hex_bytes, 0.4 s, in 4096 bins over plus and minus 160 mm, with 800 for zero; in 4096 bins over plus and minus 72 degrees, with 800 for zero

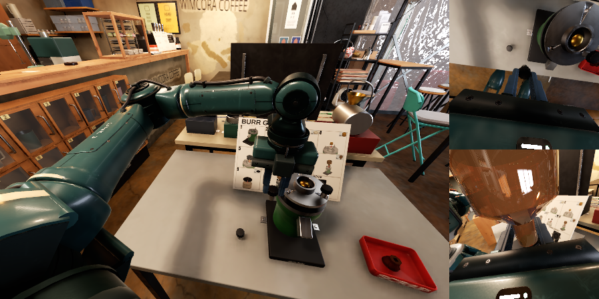R 479 216 161, -78 -1 63, 63 0 78, 42. L 112 282 251, 0 100 -1, 97 0 -23, 23. Base. Head 29 35. Camera 528, 0 57 82, 100 0 0

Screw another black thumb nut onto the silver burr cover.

800800800800800800B5EB03A387E08058073A3DD2800800800800800
